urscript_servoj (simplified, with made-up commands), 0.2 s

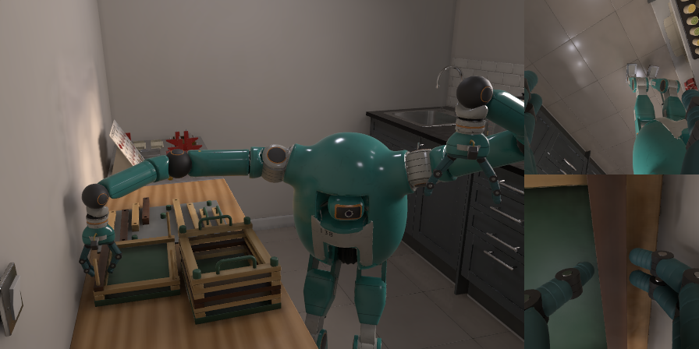R joints 76 89 -61 52 97 -83 42, 491 -659 866, 0 -6 -100, 52 -85 5, 32, tips 0 -25 145, 12 24 147, -12 24 147. L joints 140 92 -77 103 -58 115 -41, 399 313 1169, 0 0 -100, 0 -100 0, 126, tips 0 75 145, 12 -74 147, -12 -74 147. Torso joints 411. Base. Camera 1504 189 1552, -90 -30 -31, -31 95 -2
right: servoj([1.3309, 1.5584, -1.0616, 0.9143, 1.6958, -1.4474, 0.7266])
right: rq_move(190)
right: set_thumb([0.000, -0.025, 0.145])
right: set_index([0.012, 0.024, 0.147])
right: set_middle([-0.012, 0.024, 0.147])
left: servoj([2.4398, 1.6023, -1.3394, 1.7969, -1.0110, 2.0072, -0.7161])
left: rq_move(0)
left: set_thumb([0.000, 0.075, 0.145])
left: set_index([0.012, -0.074, 0.147])
left: set_middle([-0.012, -0.074, 0.147])
set_torso([0.411])
set_base([0.000, 0.000, 0.0000])

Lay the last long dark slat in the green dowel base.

right: servoj([1.3255, 1.6495, -1.0370, 1.0123, 1.7188, -1.4838, 0.7506])
left: servoj([2.4406, 1.6033, -1.3391, 1.7984, -1.0103, 2.0075, -0.7151])
set_base([0.000, 0.000, -0.0003])
